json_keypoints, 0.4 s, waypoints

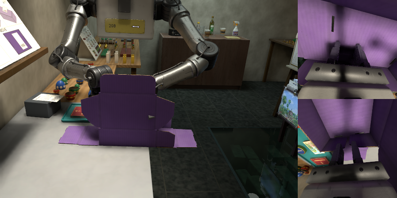R 577 -23 898, -6 0 -100, 100 5 -6, 24. L 555 142 838, 17 1 -98, 6 -100 0, 39. Base. Camera 1422 180 1340, -92 -3 -38, -4 100 4
{"right": {"points": [583.8, -22.2, 1017.9, 554.5, -23.7, 899.4, 598.7, -21.6, 896.8]}, "left": {"points": [533.8, 140.9, 956.0, 556.6, 112.5, 837.9, 552.8, 171.8, 837.8]}, "base": [0.0, 0.0, 0.000]}

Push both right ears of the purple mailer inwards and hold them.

{"right": {"points": [575.7, -21.8, 1006.3, 555.4, -22.6, 886.3, 595.5, -20.7, 886.2]}, "left": {"points": [530.5, 141.2, 949.0, 553.4, 112.6, 830.9, 549.8, 172.2, 830.9]}}
